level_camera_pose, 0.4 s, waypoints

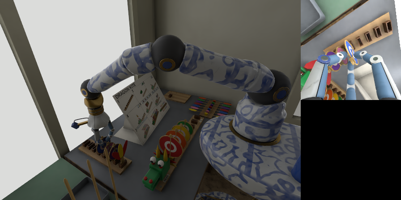R -231 480 545, 0 100 1, 4 -1 100, 21, tips 0 -19 146, 16 9 146, -16 9 147. Base. Camera 592, -2 46 89, 100 4 0
R442620386500600501504499600021t500500500i500500500m500500500 B500500500

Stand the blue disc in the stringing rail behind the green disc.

R442620386500600501504499600011t500505500i496498500m505497500
